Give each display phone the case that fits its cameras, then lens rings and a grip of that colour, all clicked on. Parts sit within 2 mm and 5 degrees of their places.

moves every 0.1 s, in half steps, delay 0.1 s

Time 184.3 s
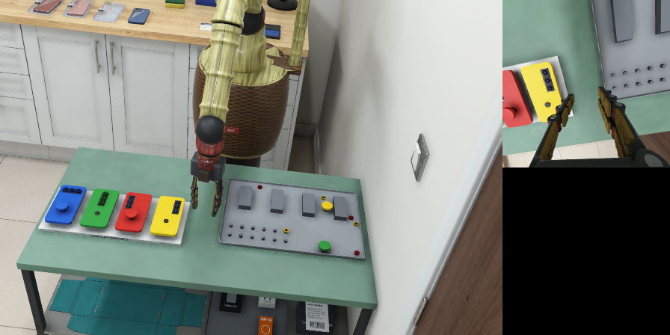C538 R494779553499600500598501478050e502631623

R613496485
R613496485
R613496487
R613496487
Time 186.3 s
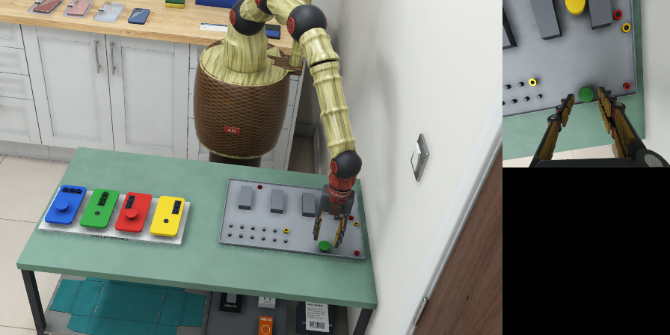C538 R584790540500600500598501479050e552654615

hold
R496496501
R494496502
hold
R497496503
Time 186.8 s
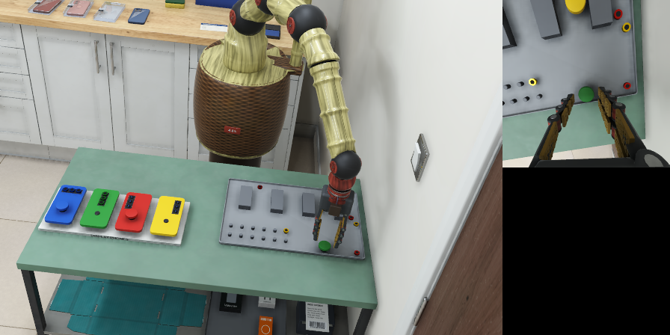C538 R584790539500600500598500479050e552654615

hold
hold
R501508502
R501522502
R501526502
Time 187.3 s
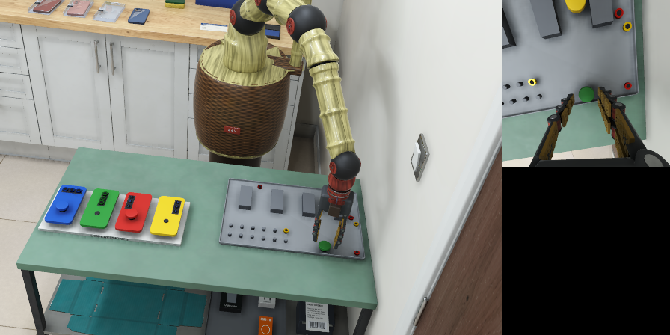C538 R584792539500600500598500479050e552654615

R499518503499500498477
R499506503
R497502505
hold
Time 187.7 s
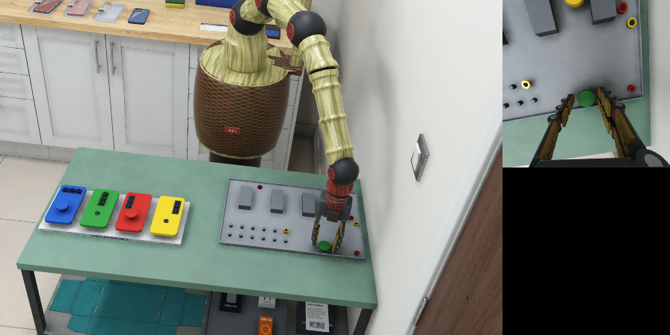C538 R584796539500600500598500479050e552658614

hold
hold
hold
hold
